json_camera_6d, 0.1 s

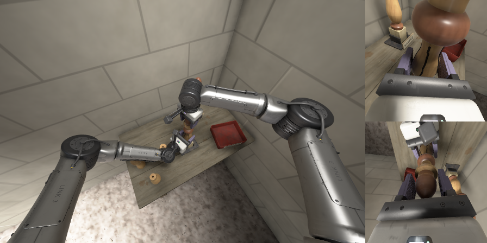R 29 -3 557, 0 53 85, -70 -60 38, 51. L 33 75 692, 67 -52 53, 73 58 -36, 55. Base. Head -4 58. Camera 1494, 0 -53 -85
{"right": {"position": [0.029, -0.003, 0.557], "rotation": [-0.710, 0.597, -0.374, -0.705, -0.600, 0.379], "gripper": 0.051}, "left": {"position": [0.033, 0.075, 0.692], "rotation": [0.119, -0.631, -0.767, 0.734, 0.576, -0.360], "gripper": 0.055}, "base": [0.000, 0.000, 0.000], "head": [-0.070, 1.012]}

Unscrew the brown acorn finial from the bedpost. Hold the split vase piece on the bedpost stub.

{"right": {"position": [0.029, -0.004, 0.557], "rotation": [-0.707, 0.599, -0.376, -0.707, -0.598, 0.378], "gripper": 0.011}, "left": {"position": [0.032, 0.075, 0.692], "rotation": [0.120, -0.631, -0.767, 0.734, 0.576, -0.359], "gripper": 0.045}, "base": [0.000, 0.000, 0.000], "head": [-0.070, 1.012]}
